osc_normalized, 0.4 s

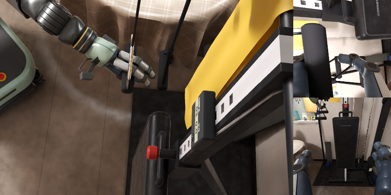R 655 -199 1092, 68 73 -7, 73 -68 3, 126, tips 0 -75 146, 12 74 147, -12 74 147. L 894 252 1244, 87 33 -38, -35 -13 -93, 23, tips 0 0 133, 12 -39 147, -12 -42 146. Camera 1106 -32 2117, -18 29 -94, 66 75 10

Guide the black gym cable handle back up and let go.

[0.000, 0.000, 0.000, 0.000, 0.000, 0.000, -1.00, 0.000, 0.000, 0.000, 0.000, 0.000, 0.000, 0.000, 0.000, 0.000, 0.000, 0.000, 0.000, 0.000, 0.000, 0.000, 0.13, 0.000, 0.189, 0.051, 0.000, 0.000, 0.000, 0.000, 0.000, 0.000]
